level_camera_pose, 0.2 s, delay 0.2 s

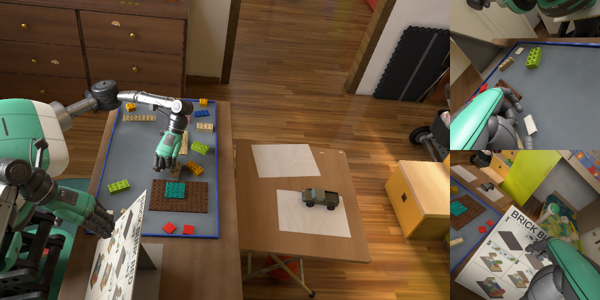R -240 789 504, 0 100 0, 100 0 3, 96, tips 15 -12 123, 21 106 124, 4 106 125, -13 107 122, -28 104 102. L -101 1023 914, 0 100 0, 36 0 93, 26, tips 16 -18 107, 16 -76 108, 7 -43 74, -10 -40 66, -21 -39 59. Base. Camera 1821, 8 71 70, 99 -11 0
R440697376500600500600500503096t500500500i500500500m500500500r500500500l500500500 L475756478500600500536500593026t500500500i500500500m500500500r500500500l500500500 B500500500

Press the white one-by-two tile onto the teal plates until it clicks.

L475760478500600500537500593026t501499501i500499500l500500499
